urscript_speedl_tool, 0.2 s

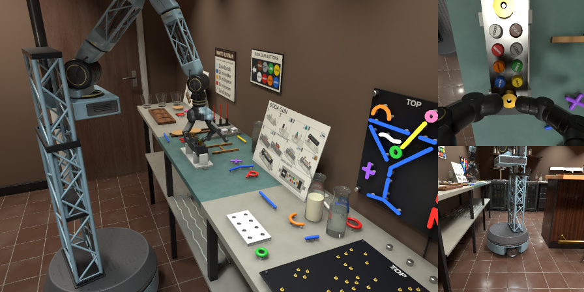R -89 545 1403, 0 100 0, 96 0 28, 14, tips 0 -22 157, 30 118 162, 0 16 160, -30 118 162. Base. Camera 1554, 0 37 93, 100 0 0

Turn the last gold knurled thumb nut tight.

speedl(in_tool([-0.004, 0.001, 0.000, 0.04, 0.01, 2.06]), a=5)
rq_move(255)
set_thumb([0.000, 0.007, -0.003])
set_index([0.000, -0.026, 0.018])
set_middle([0.000, -0.010, -0.004])
set_ring([0.000, -0.026, 0.018])
set_base([0.000, 0.000, 0.00])
